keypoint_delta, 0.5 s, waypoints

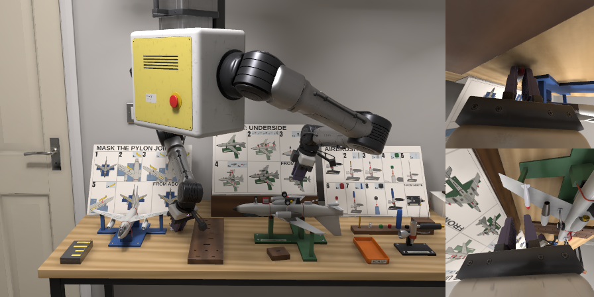R 279 438 1563, -25 93 28, -1 28 -96, 18. L -167 623 1524, -31 87 38, -76 1 -65, 12. Base. Camera 643, 0 21 98, 100 0 0

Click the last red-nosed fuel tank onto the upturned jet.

R500500500499500500499500500 L514465478497502491485502490 B500500500
